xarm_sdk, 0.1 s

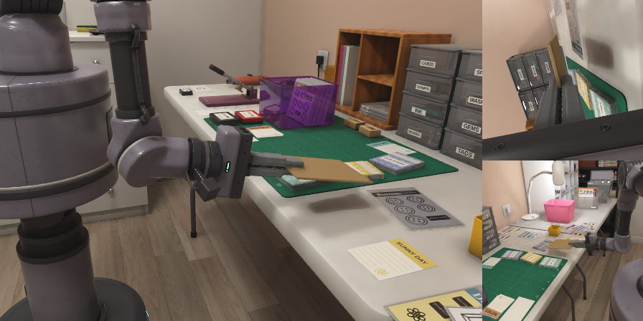R 450 -376 822, 98 -4 -17, -17 0 -98, 3. Camera 142 -926 1075, 33 87 -37, 94 -35 2
arm.set_servo_cartesian([450.3, -376.0, 821.7, -100.0, -0.4, -92.3])
arm.set_gripper_position(26)

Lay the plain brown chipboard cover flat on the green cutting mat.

arm.set_servo_cartesian([471.9, -326.5, 828.3, -102.9, -0.3, -91.3])
arm.set_gripper_position(0)
